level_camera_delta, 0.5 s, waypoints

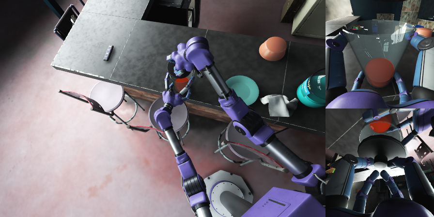R -43 817 553, -34 85 41, -93 -38 2, 30, tips 0 -34 178, 32 8 177, 0 15 169, -15 0 169. L -38 1000 525, 43 16 89, 69 -70 -20, 162, tips 0 100 179, 99 -3 180, 2 -82 179, -82 -1 179. Camera 1096, -14 93 33, 99 15 0

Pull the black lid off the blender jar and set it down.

R589511592518493493485t500515493i483480491m500500500r500500500 L500499500501500500485t499483503i483513503m488527498r525488498
